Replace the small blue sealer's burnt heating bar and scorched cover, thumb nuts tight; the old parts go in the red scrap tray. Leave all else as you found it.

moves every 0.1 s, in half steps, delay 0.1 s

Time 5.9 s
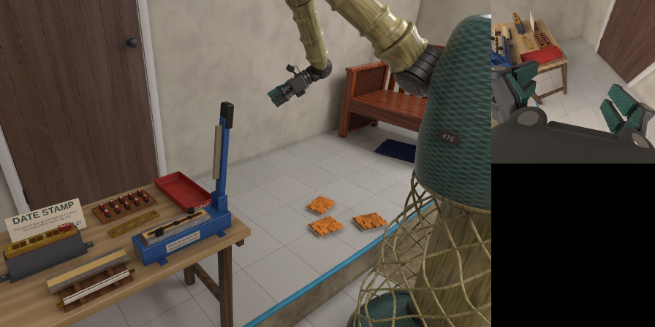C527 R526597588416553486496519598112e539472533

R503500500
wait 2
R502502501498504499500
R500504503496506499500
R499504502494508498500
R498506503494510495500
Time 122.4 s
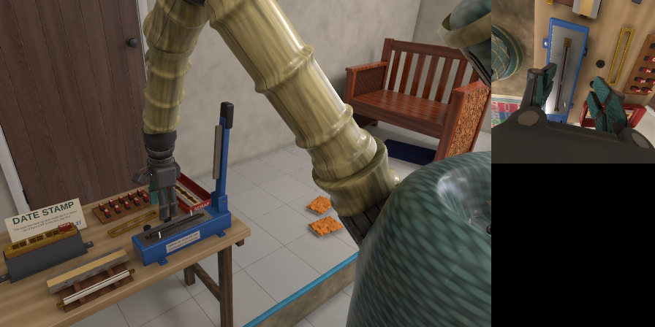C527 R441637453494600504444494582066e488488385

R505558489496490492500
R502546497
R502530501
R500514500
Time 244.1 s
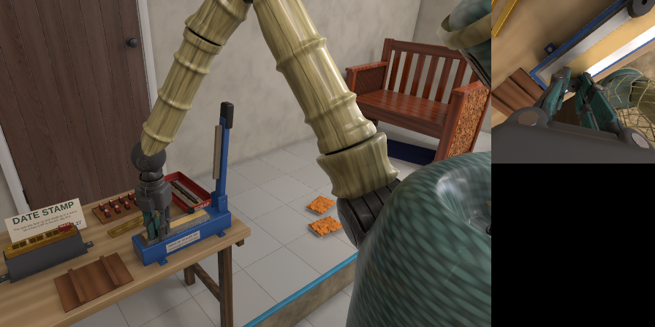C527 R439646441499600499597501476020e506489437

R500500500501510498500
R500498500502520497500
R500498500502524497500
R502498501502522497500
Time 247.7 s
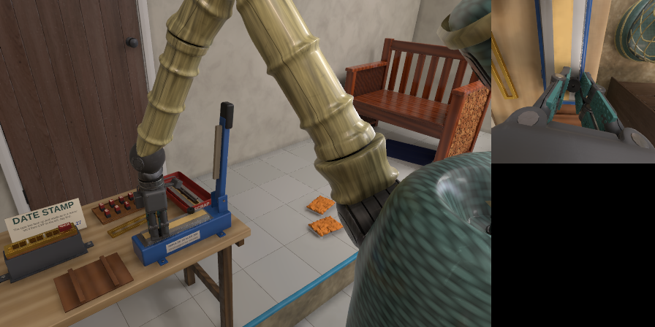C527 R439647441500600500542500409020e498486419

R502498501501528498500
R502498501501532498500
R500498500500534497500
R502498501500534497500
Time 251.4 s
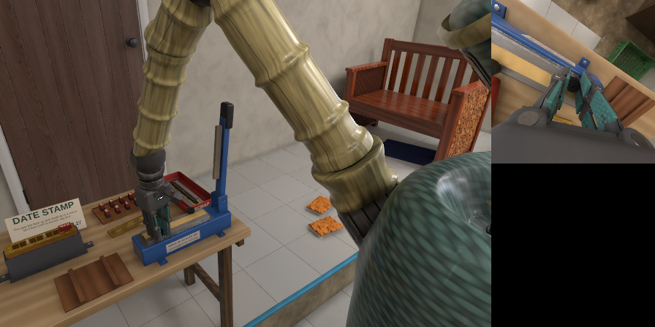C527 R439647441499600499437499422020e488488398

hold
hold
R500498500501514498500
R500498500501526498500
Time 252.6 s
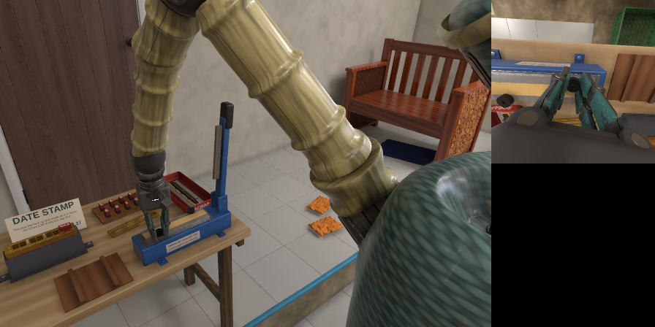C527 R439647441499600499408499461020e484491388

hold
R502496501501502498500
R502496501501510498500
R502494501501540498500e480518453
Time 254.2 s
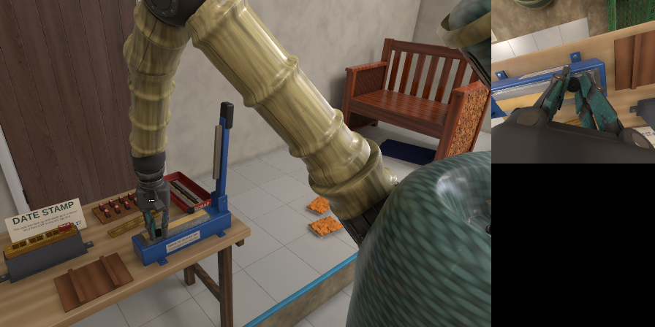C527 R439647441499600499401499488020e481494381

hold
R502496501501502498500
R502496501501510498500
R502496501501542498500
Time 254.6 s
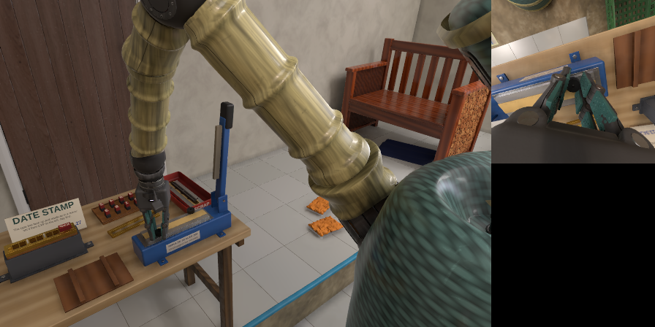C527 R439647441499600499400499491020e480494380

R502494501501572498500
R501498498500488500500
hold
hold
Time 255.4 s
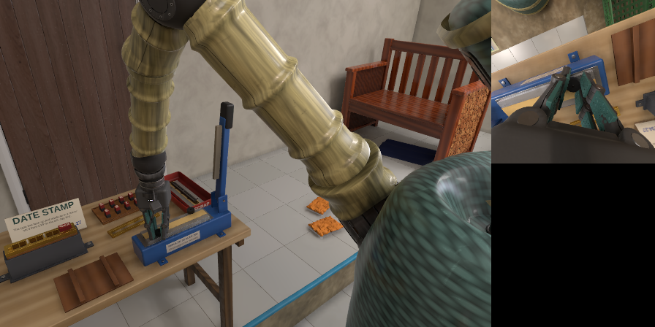C527 R439647441499600499400499498020e480495379

R501498498501524496500
R501498498501522496500
R501498498502514497500
hold
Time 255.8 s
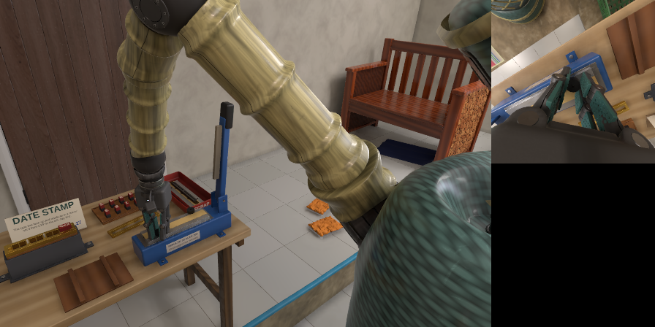C527 R439647441499600499401499513020e478496376

hold
R502496501500502497500
R502496501500510497500
R502494501501538498500
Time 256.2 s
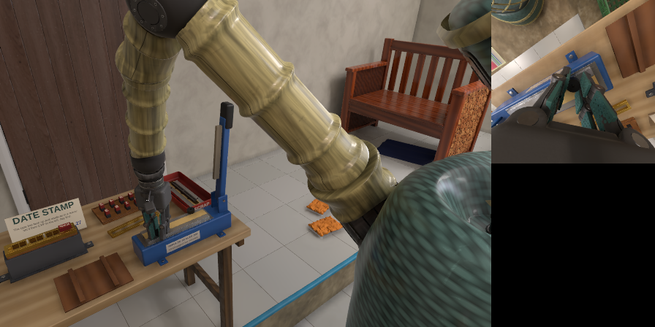C527 R439647441499600500401500516020e478497375

R502494501501568498500
R501498498500498500500
hold
hold
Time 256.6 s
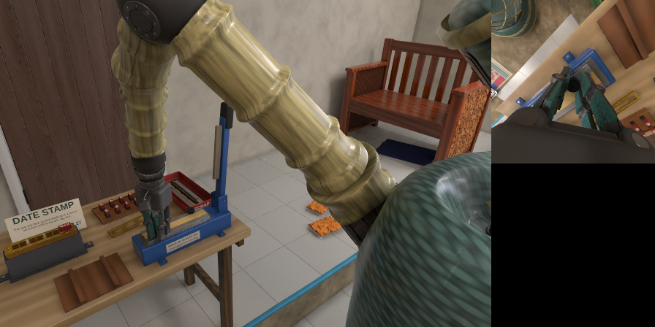C527 R439647441499600499404499527020e477499372

hold
hold
R501498498501508498500
R501498498502518497500
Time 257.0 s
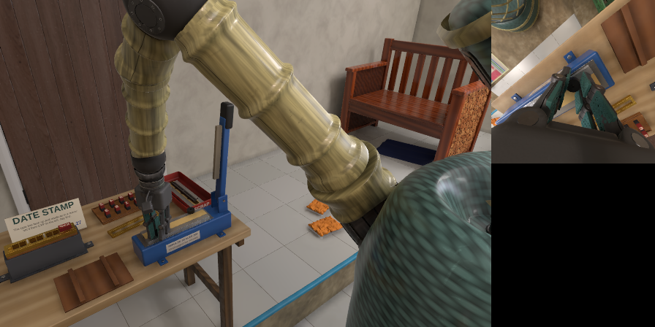C527 R439647441499600499403499526020e477498374

R501498498502524497500
R501498498502524497500
hold
hold
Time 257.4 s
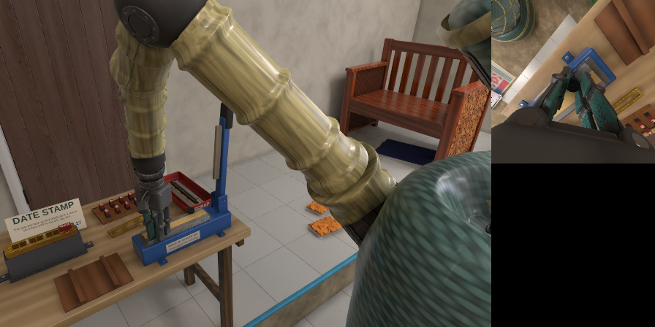C527 R439647441499600500408499540020e476500370

hold
R502496501500504497500
R502494501500512497500
R502494501501540498500
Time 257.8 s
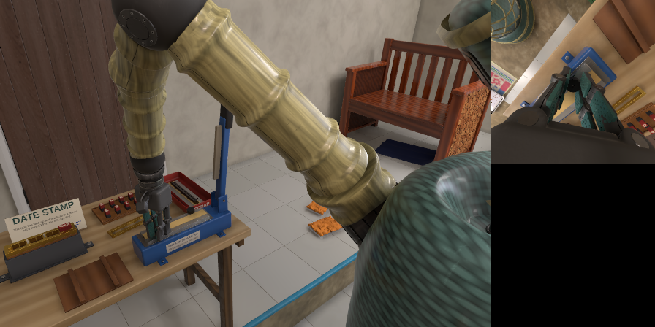C527 R439647441499600500409500542020e475500369

R502494501501566498500
R501498498500492500500
hold
hold
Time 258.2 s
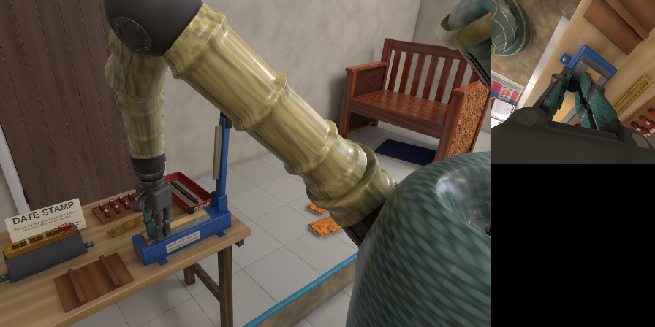C527 R439647441499600499414499551020e474502367

hold
hold
R501498498501510498500
R501498498502518497500
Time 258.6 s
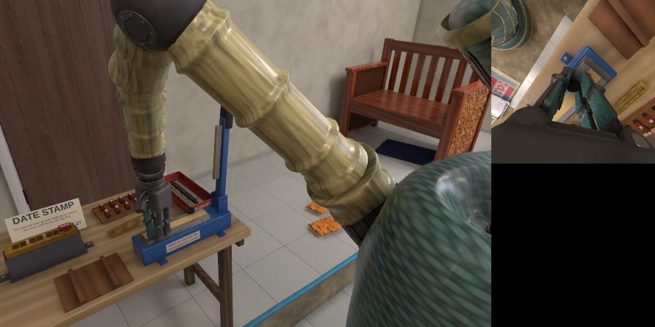C527 R439647441499600499413499549020e475500369

R501498498502522497500
R501498498502522497500
R501498498502516497500
hold
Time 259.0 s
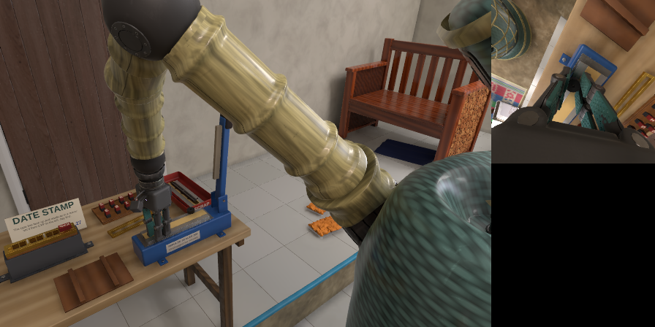C527 R439647441499600500421500562020e474503366

hold
R503498500500514497500
R501498498500526497500
R501498498501532498500
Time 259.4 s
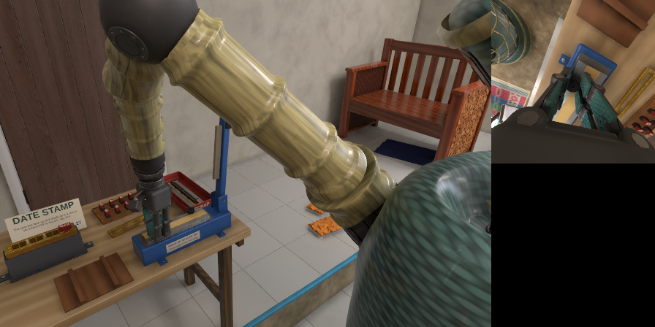C527 R439647441499600499426500568020e473504364

R501498498502534497500e484528464
R501498498502534497500
R501498498502534497500
R501498498502534497500
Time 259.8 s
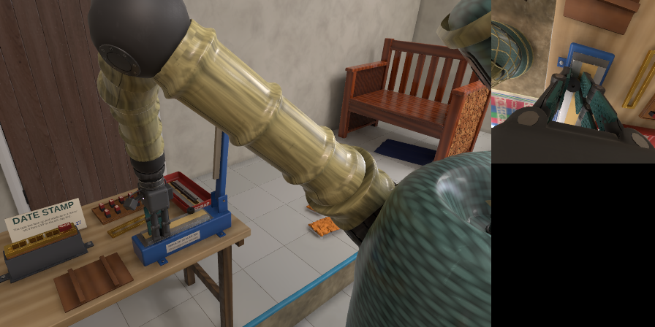C527 R439647441499600499444500583020e471507360

R501498498502532497500
R501498498502520497500
hold
hold
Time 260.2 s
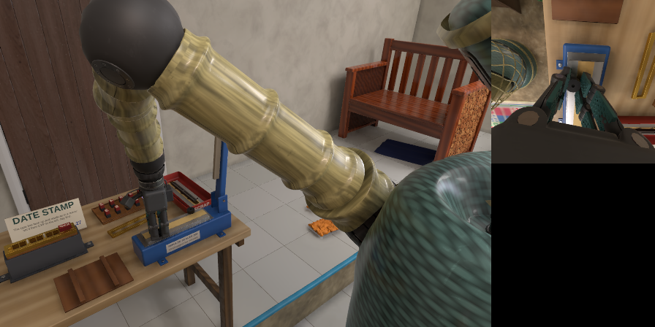C527 R439647441500600500459500591020e470510357

R501496498501514498500e493516483
R501496498501528498500
R501496498501532498500
R501496498501534498500
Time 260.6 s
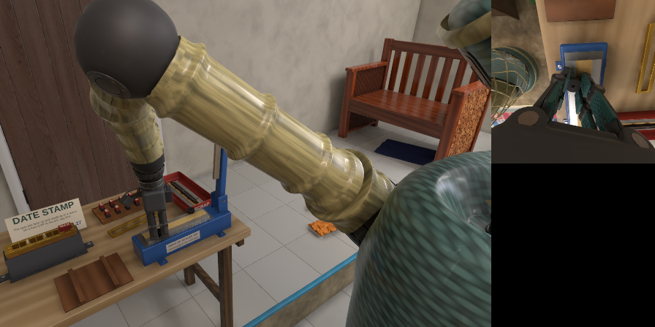C527 R439647441500600500470500595020e469512354

R501496498500534497500
R501496498500534497500
R501496498501534498500
R501496498501530498500
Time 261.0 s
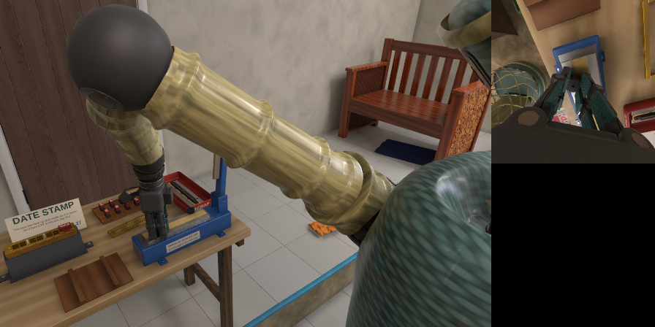C527 R439647441500600500494500600020e467515351

R501496498500520497500e493516485
hold
hold
hold
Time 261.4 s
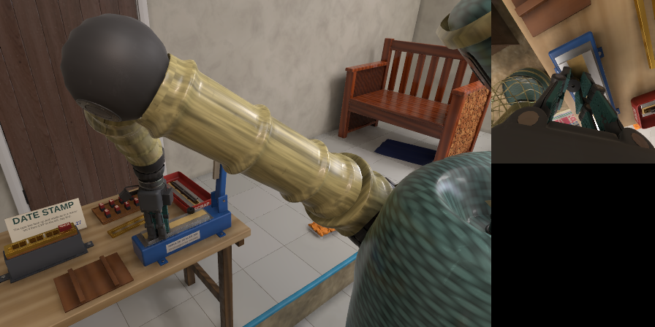C527 R439647441500600499505501600020e466517350

R501496498501512498500
R501496498501526498500
R501496498501532498500
R501496498501534498500
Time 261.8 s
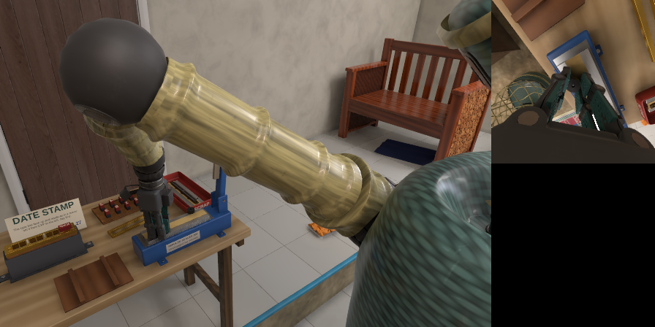C527 R439647441499600499517501599020e466518349

R501496498501534498500e491524479
R501496498501532498500
R501496498501532498500
R501496498501532498500
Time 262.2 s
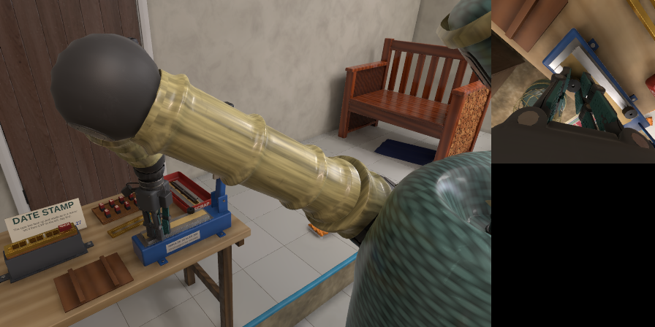C527 R439647441499600499539501592020e464521346

R501496498501522498500
hold
hold
R503494500501498498512
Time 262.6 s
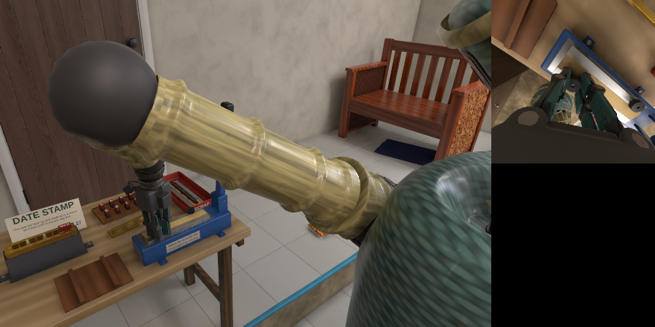C527 R439647441500600499550501587020e464523345

R502492501501490498500
R502492501501460498500e506486509
R503496500500426497500e512470524
R502502501500406497500e516460536
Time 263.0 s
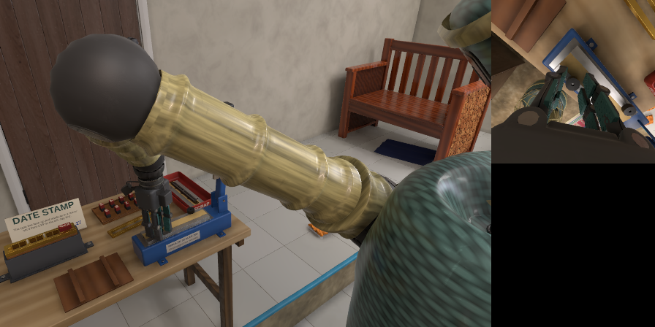C527 R440646441500600500531500595032e465521345

R502500501498398499500
R500498500498396499500e522452548
R501498498498396499500
R500500500498396499500
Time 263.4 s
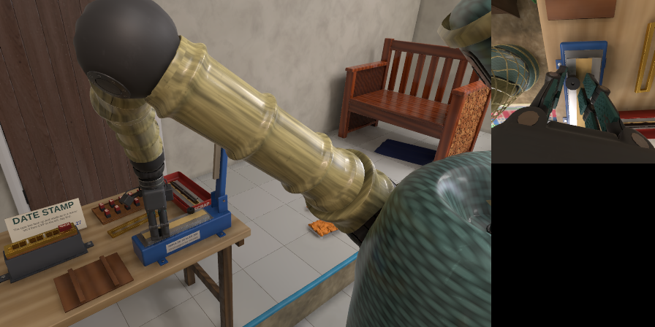C527 R440647442501600500457500590032e469512354

R500500500498398499500e528452560
R502500501498396499500
R501500498498396499500
R501500498498396499500
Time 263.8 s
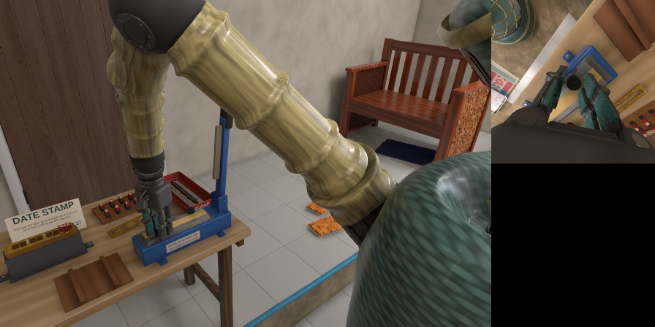C527 R440647442501600500406501534032e475501368

R500500500498396499500
R500500500498396499500e533466573
R500500500498396499500
R500500500500398500500
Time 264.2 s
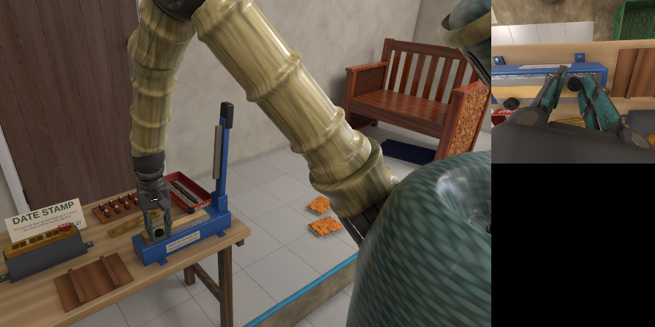C527 R440647442500600500409501458032e482492385

R501500498500398500500
R501500498498396499500
R501500498498396499500
R500500500498396499500
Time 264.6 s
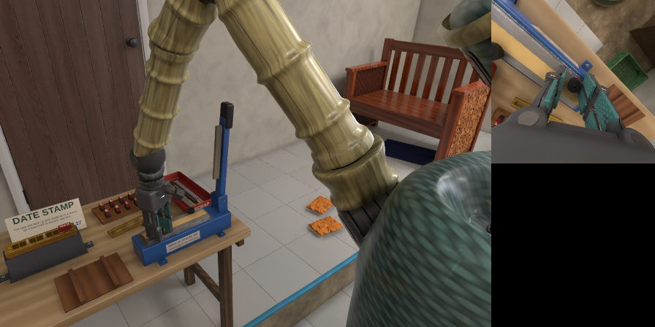C527 R440647442500600501465500406032e490488401

R501500498498398499500
R501500498498398499500
R500500497498398499500e529502565
R500500500498396499500
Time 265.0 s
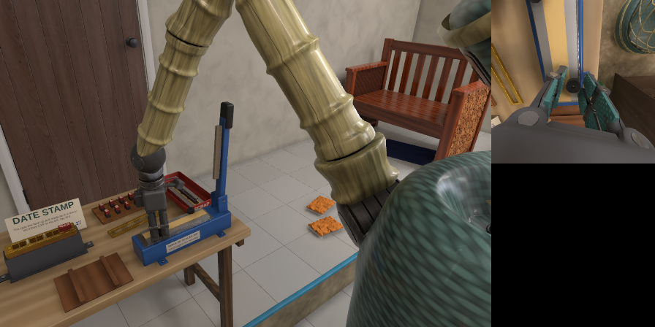C527 R440646442500600500541500409032e497486418

R500502497498396499500
R501502498500396500500
R501502498498398499500
R501502498498398499500
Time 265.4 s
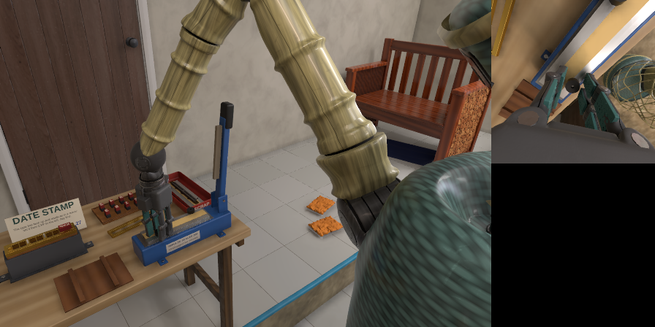C527 R440646442499600500593501464032e504488433

R500502497498396499500
R501502498498396499500
R501504498498398499500
R501504498498410499500
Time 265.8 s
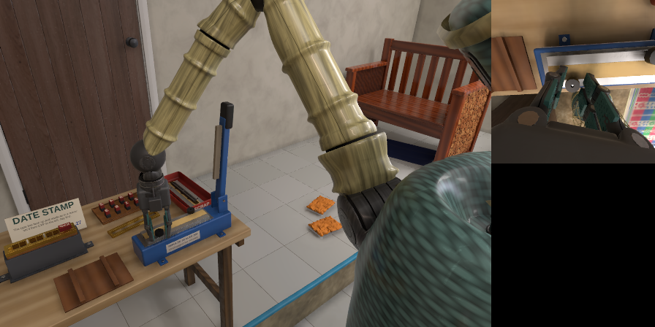C527 R439646442499600499592501539032e512493451

R501504496500428497500
R501504496500458497500
hold
hold
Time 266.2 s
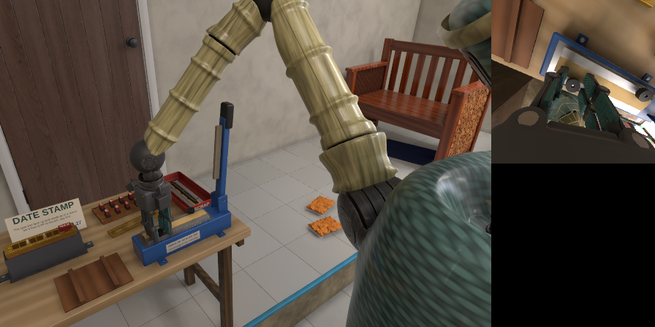C527 R439646442500600500566500575031e517499463

hold
R503504500498504499490
R504504498498512499490
R503506500500538497486
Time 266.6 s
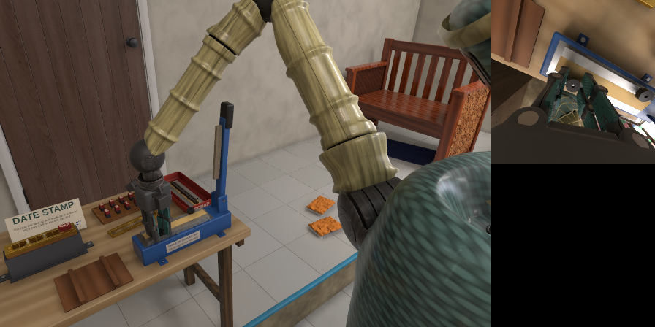C527 R439646441500600500567501575022e517499463

R503504500501562498500
R498500499500494500500
hold
hold
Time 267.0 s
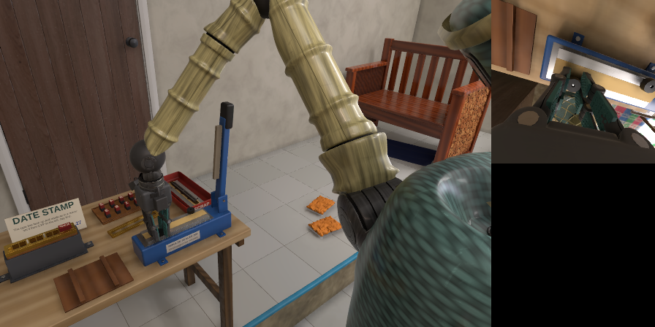C527 R439646441499600500572501569020e516497460

hold
hold
R500500500503512500490
R500500500503522500500
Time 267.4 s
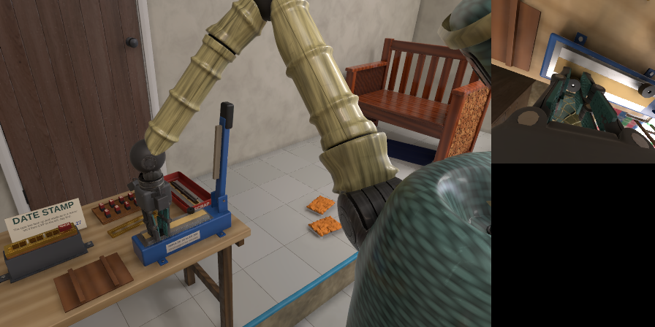C527 R439646441499600499572501569020e516499462

R500498500502528497500
R500498500502526497500
R500498500501518498500
hold
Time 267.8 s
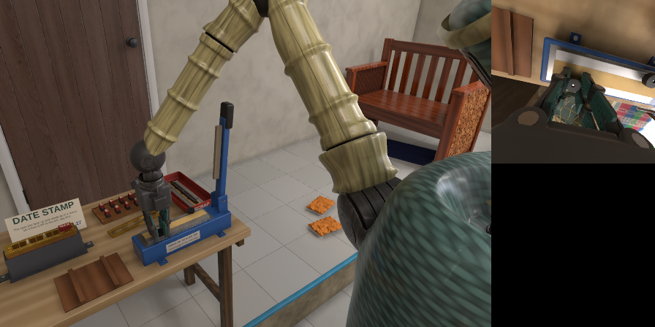C527 R439646441499600500582501557020e515496458

hold
R500498500501514498500
R500498500501528498500
R500498500501534498500
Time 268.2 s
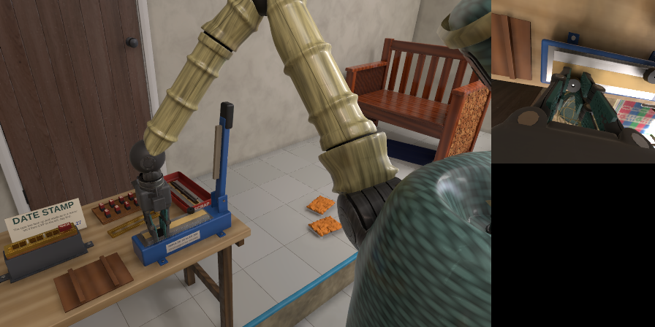C527 R439646441499600500586501551020e514496456

R500498500501534498500
R500498500501534498500
R500498500501534498500
R500498500501534498500
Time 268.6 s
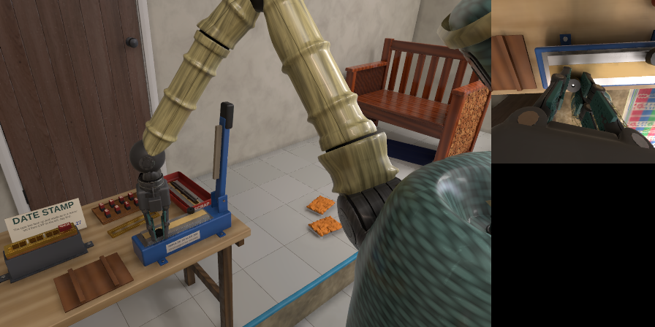C527 R439646441500600500596501529020e512493451

R500498500501532498500
R500498500501522498500
hold
hold
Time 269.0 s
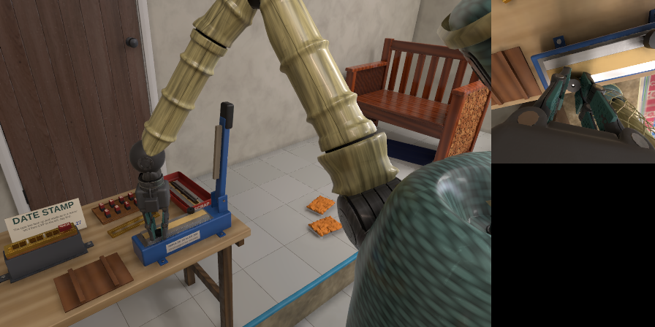C527 R439646441500600500599500512020e510492447

R500498500501514498500
R500498500501528498500
R500498500501534498500
R500498500501536498500
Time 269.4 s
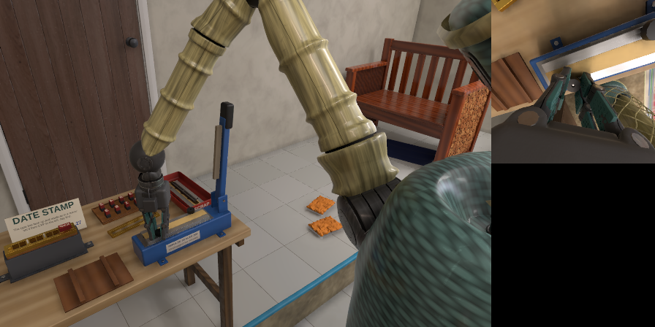C527 R439646441500600500600500500019e509491444

R500498500501536498500
R500498500501534498500
R500498500501524498500
hold
